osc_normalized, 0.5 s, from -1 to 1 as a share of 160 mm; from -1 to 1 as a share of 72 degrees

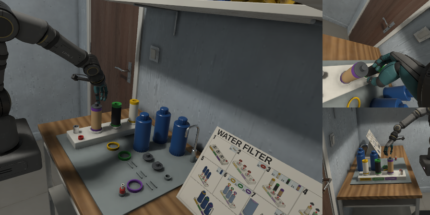R 463 69 217, 3 0 -100, 77 64 2, 30, tips 13 18 104, 20 61 105, 5 61 105. Base. Camera 66 -805 608, 61 69 -39, 78 -62 12

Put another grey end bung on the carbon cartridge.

[0.267, -0.670, -0.007, -0.002, 0.005, 0.001, 0.23, 0.000, 0.000, 0.000, 0.000, 0.000, 0.000, 0.000, 0.000, 0.000, 0.000, 0.000, 0.000]
